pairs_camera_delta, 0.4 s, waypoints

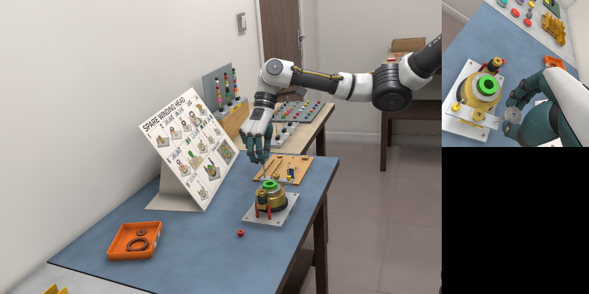R 117 28 1070, 12 92 36, -58 36 -73, 19, tips 15 30 124, 24 63 125, 7 66 125, -10 43 56, -22 42 51. Base. Camera 567, -13 -92 -37

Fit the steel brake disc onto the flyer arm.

position x=+4 y=+5 z=+2 rotation rx=+0.2 ry=+0.7 rz=+0.4 grip=-15 thumb thumb_x=+1 thumb_y=+8 thumb_z=-2 index index_x=-1 index_y=-4 index_z=-1 middle middle_x=+0 middle_y=-4 middle_z=-2 ring ring_x=+0 ring_y=+0 ring_z=+0 little little_x=+1 little_y=-1 little_z=+0 | base forward=+1 left=+0 turn_left=+0.0
